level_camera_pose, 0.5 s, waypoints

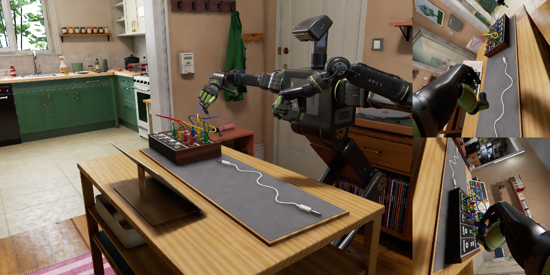R -22 290 1474, -53 77 -34, 11 -34 -93, 1, tips 17 36 106, 18 59 108, 6 45 63, -10 43 56, -22 41 51. L 237 247 1034, -31 94 -17, 85 20 -49, 13, tips 17 -27 107, 18 -67 107, 6 -43 75, -10 -40 67, -22 -40 59. Base. Camera 450, -1 27 96, 100 3 0
R495572619447577466511466407001t500500500i500500500m500500500r500500500l500500500 L559562509469594483585520451013t500500500i500500500m500500500r500500500l500500500 B500500500

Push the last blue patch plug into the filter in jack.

R467574615434563458541483410000t501511495i502491495r500499500 Lt500500499
